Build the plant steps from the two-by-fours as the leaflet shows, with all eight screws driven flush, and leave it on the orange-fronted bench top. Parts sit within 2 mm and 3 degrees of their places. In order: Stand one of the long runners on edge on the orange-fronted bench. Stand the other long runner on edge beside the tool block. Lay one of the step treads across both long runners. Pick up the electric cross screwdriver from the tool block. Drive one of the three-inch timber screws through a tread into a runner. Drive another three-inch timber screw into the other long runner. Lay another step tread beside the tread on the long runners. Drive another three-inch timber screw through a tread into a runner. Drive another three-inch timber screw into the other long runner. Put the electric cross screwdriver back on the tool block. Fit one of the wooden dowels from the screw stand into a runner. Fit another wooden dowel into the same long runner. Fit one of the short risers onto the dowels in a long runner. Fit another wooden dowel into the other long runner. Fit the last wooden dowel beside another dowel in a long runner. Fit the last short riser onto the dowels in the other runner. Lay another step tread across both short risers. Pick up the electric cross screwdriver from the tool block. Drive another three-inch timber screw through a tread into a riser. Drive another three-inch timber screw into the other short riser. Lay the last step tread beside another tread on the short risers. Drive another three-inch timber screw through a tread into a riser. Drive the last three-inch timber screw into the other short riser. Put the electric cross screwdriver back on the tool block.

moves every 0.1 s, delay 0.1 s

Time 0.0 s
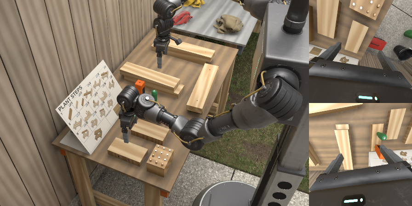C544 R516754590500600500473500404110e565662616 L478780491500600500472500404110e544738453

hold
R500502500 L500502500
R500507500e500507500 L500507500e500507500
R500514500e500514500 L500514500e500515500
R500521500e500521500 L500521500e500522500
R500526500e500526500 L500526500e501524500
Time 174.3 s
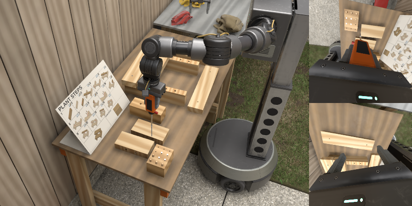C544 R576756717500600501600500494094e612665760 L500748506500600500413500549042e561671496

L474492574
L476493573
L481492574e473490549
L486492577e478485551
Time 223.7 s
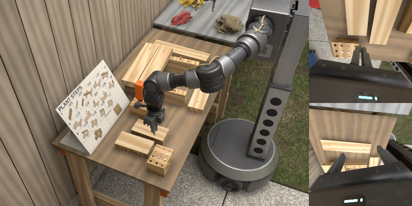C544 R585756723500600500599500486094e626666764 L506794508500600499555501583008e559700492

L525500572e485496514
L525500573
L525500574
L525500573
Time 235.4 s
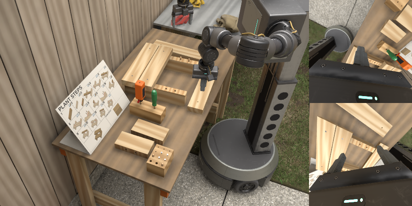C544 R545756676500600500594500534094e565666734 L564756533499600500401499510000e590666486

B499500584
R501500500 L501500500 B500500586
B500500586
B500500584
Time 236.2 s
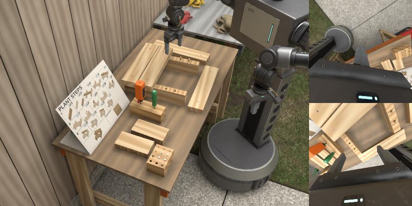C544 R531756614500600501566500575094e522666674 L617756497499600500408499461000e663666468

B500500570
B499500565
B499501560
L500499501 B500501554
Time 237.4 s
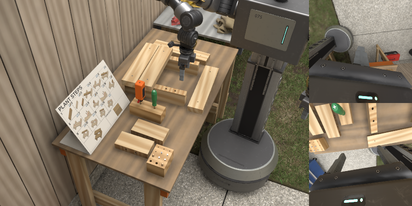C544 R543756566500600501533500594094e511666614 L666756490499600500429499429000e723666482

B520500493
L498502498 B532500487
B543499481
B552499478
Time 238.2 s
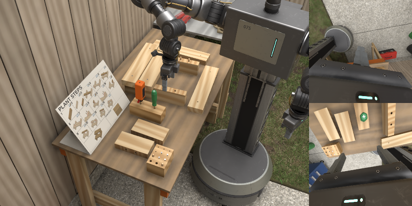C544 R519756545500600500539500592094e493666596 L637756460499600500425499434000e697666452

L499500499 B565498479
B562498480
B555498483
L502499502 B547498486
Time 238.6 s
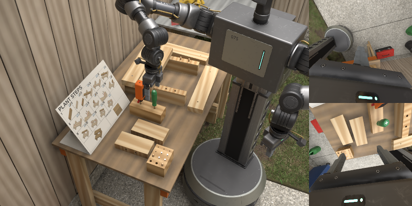C544 R500756530500600501545499589094e477666583 L613757439499600500421499439000e672666427

B536498490
B525499494
B513499499
R503498502
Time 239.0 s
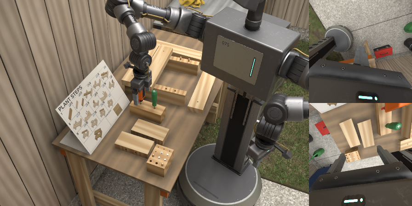C544 R490757523500600501547499588094e467666576 L600757428500600500419500441000e656666413

hold
hold
hold
hold
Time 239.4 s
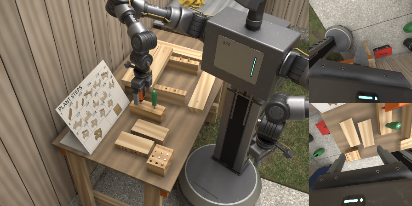C544 R491756524500600500547500588094e467666575 L601756429499600500419499441000e656666413

R495510498500491500503 B500500500
R493519498500482500500
R490527498500471500500
R488529497500465500500
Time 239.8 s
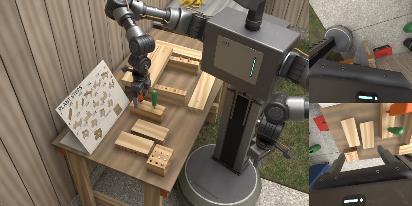C544 R489761523500600501533499594098e466668574 L601756429499600500419499441000e656666413

R487529496500460500500e496517493
R488528496500459500500e497515493
R489526497500458500500e497514495
R491525498500458500500e497514495
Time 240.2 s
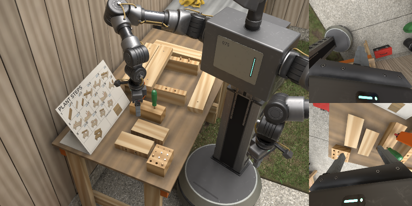C544 R484772521500600501482499598098e464675572 L600756428499600500419499441000e656666413

R491523497500457500500e497514495
R490523497500457500500e497514496
R490523497500457499500e496520499
R491523497499457499500e497519499
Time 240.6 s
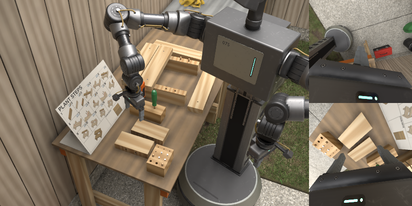C544 R480781520500600501431499573098e463681569 L601756429499600500419499441000e656666413

R491523498499457500500e497518499
R491522498500457500500e497521498
R491522497500457500500e497521499
R491523497500457500500e499517496
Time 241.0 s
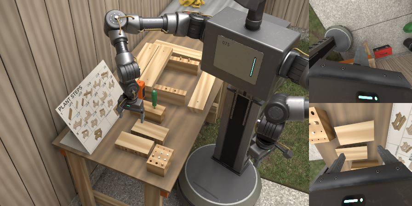C544 R477790519500600501403500524098e462688569 L601756429499600500419499441000e656666413

R491523498500457500500e499514497
R490523497500457500500e499520498
R490524497500457500500e499518497
R490525497499458500500e501517495
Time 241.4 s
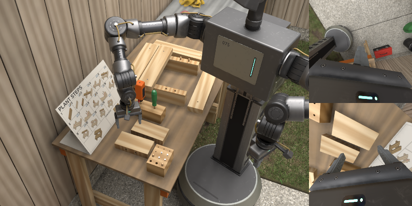C544 R473799518500600501406500467098e461695567 L601756429499600500419499441000e656666413

R489526497499459500500e500519496
R489527497500461500500e501520496 Le500502500
R490526497500465500500
R490523497500471500500
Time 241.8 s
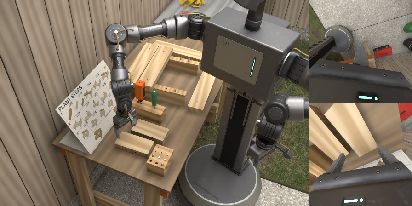C544 R469810517500600501436500423098e462703566 L601756429499600500419499441000e656666413

R492521498500477500500
R493517498500483500500
R496510499500490500500
hold
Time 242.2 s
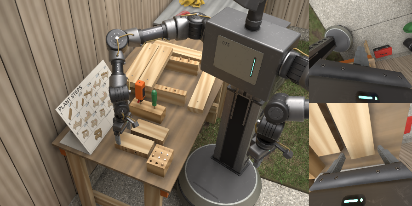C544 R466817516500600501460501408097e463707562 L601756429499600500419499441000e656666412

hold
hold
R500514501
R499529501499501500500
R499535501
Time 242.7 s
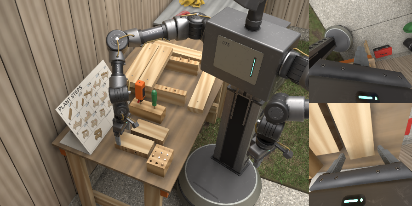C544 R465819516500600501462501408097e463708562 L601756429499600500419499441000e656666412

R499527500
R500515500
hold
hold
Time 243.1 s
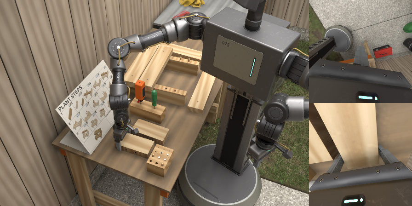C544 R465830517500600500461500408097e465716560 L600756429499600500419499441000e656666412

R500499500500500500475
hold
hold
hold
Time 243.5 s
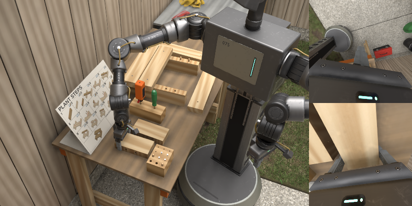C544 R465830517500600500461500408089e465716560 L601756429499600500419499441000e656666412

hold
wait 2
R501483500 L486494502501504503540
R502465498 L471487505503510506540
R507448492499504498500 L457481507504516511540
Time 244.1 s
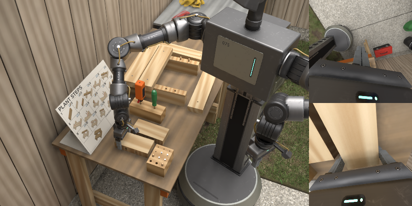C544 R465827516499600500461500408089e464715560 L597755429497600501417498444008e656666413

R514441489498509495500 L451478509504521514540
R522442482497515492500 L449477509504524517530e496498500
R527447476497520491500 L449477508503525519500e497499500
R532455472498523489500 L450478508502526521500
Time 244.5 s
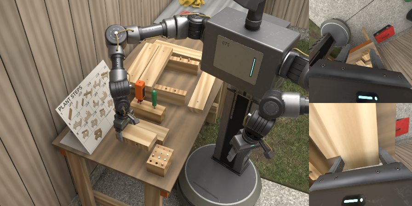C544 R471806511506600497449500414089e462703564 L579747432480598510407484468059e652665413

R534460470498524487500e501484495 L451478508500526522500
R535463470498525486500 L452478508499525523500
R534465470499526485500 L451477508498524524500
R533465471500526485500 L452477508497522524500
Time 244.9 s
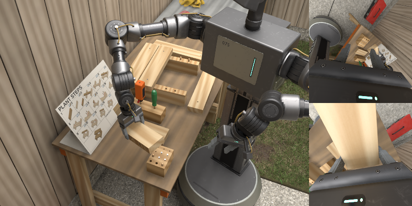C544 R484790500519598491424508435089e463697562 L560739436459589521409458500059e650667412

R533466472501526484500 L452477508495520523500
R533466472502526484500 L456479507495517519500
R533466472503526483500 L460480507496513516500e483503500
R532465471504525482500 L467484506497509512500
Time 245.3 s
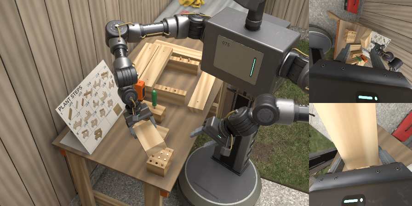C544 R496778489534593483410527465089e463696560 L542730439442576529427436525059e646671411

R532465472505524482500 L474487504497506509500
R533464472506523482500 L485492502498503506500
R534464471506522482500 L494497501
R534463470507521483500
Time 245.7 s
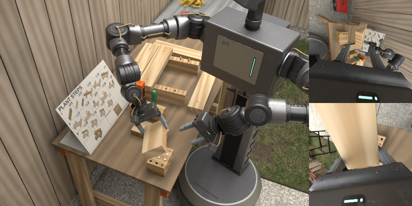C544 R508764478549584477413550497089e464696556 L533726440437571531437429532059e640671411

R534462470507519484500
R533463471506517485500
R530466473505514487500
R526471477505511489500
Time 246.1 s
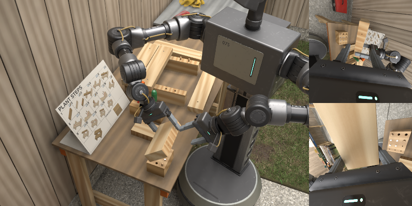C544 R521750466559575471428565523089e467697549 L533726440436570531437429532059e640672411

R522475480504508492500
R514485488
hold
hold
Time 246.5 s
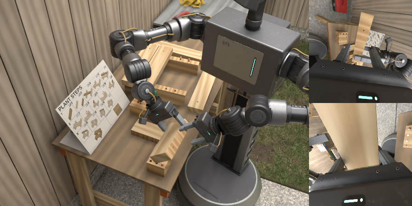C544 R528743459563571469437570533089e470696543 L533726440436570531437429531059e640672411

hold
R499499501499500500500
hold
R500499500499500500500 L496505503500501500500
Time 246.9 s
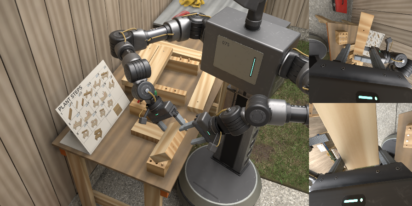C544 R528743459563571469437570533089e470696543 L533726440436570531437429532059e640672411

Re500496502 L486515508501501500500
L478525512
L474529513
L476526512500500500500
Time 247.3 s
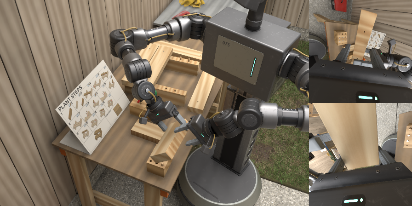C544 R528743459563571469437571532089e470695543 L528732443437570533437429531059e635675411

L481521511
L488514507
hold
L499501501
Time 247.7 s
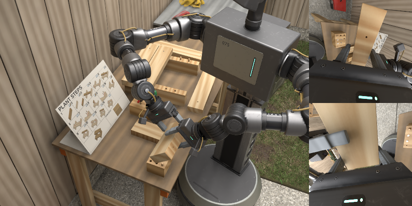C544 R528743459563571468437571532089e470695543 L520740447437570533437429532059e626680412

hold
L500500500500500500463
hold
hold
hold
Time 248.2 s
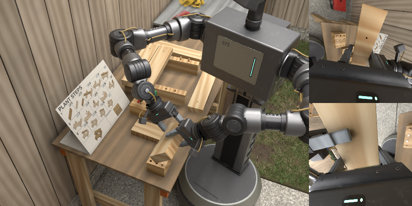C544 R528743459563571468437571532089e470695543 L520740447437570533437429532039e625680412

L501499501
hold
hold
hold
R500499500
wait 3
R500500500500500500518
hold
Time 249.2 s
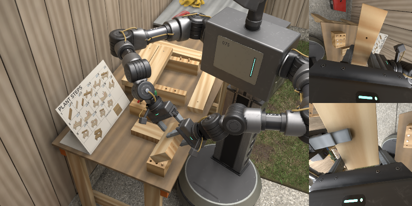C544 R528743459563571468437571532089e470695543 L520740447437570533437429532038e626680412

hold
R501500501
R493491505
R479475511
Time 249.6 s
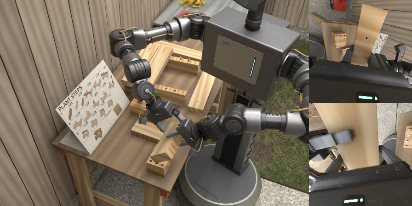C544 R528743459563571469437571532107e470695543 L520740447437570533437429532038e625680412

R468471522504504501500
R466484534511510502500
R471501542518516503500
R476511542521521504500
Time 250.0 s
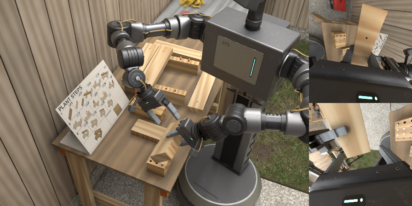C544 R517735469559575470439566544107e467689551 L520740447437570533437429532038e625680412

R480515539522524505500
R482516537522525506500e497486518
R482516536522526507500e499479516
R482516536521528508500e501475515
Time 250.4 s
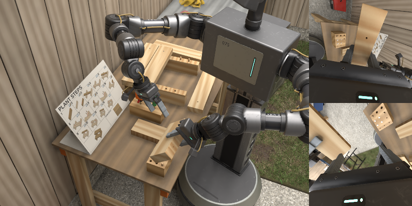C544 R509741484546586476455545577107e464686560 L520740447437570533437429532038e625680412

R483515535520529508500e502476513
R483514535518530509500e503476512
R482514535517530510500e504476510
R482514535515530510500e504480509
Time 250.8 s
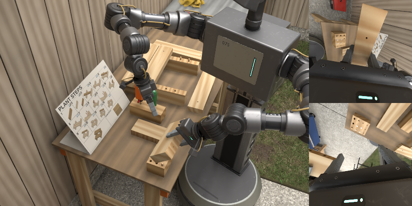C544 R502747498528595485487519597107e465677566 L520740447437570533437429532038e625680412

R482514536513530510500e504481510
R482515536511529511500e503484511
R483514535509526510500e504484510
R484513532507522509500e502489510
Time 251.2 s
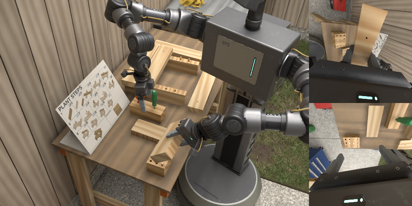C544 R495752511511599494524503597107e466670571 L520740447437570533437429532038e625680412

R487510528505517507500e500495510
R489509524504513506500e497502510
R492506517503508504500e498502507
R496503509e499501503
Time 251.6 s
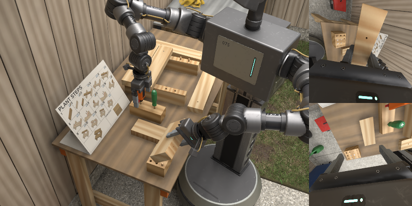C544 R490756522501600499545500589107e466668575 L520740447437570533437429532038e625680412

Re500499501
R501500500500500500500
hold
B499500500
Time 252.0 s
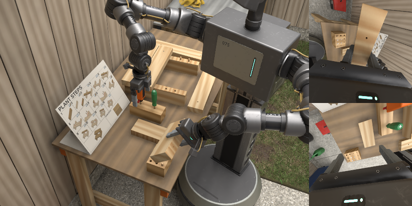C544 R490757523500600500547500588107e466668576 L520740447437570533437429532038e625680412

B492500498
B479500495
B465500492
L505495506 B453500489
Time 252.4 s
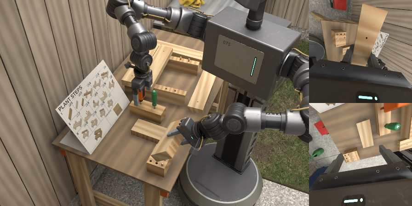C544 R492758527501600501547499588107e469668579 L522741450438571534437429532038e627680415

B444501487
B440501486
B441501487
B445501490
